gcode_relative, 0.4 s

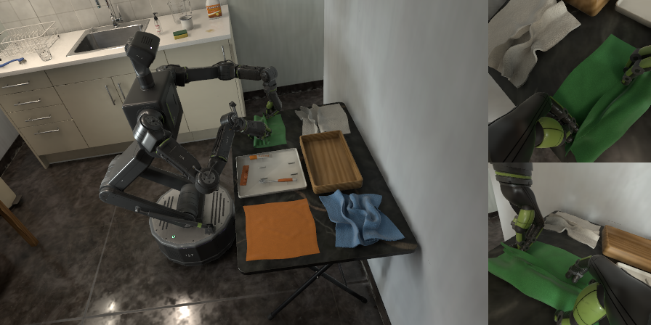R 472 -22 23, 4 38 -92, 100 4 6, 56, tips 15 11 124, 24 82 125, 6 82 125, -10 40 66, -21 39 59. L 515 124 23, -59 0 -81, -79 20 58, 0, tips 15 -55 120, 23 -47 124, 5 -38 120, -10 -43 56, -22 -42 51. Base. Camera 547 -1335 1029, -10 74 -66, 99 0 -15

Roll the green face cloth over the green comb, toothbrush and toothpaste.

T1 G91 G1 X1.2 Y0.7 Z-4.4 A0.3 B-0.4 C0.0 S55.6
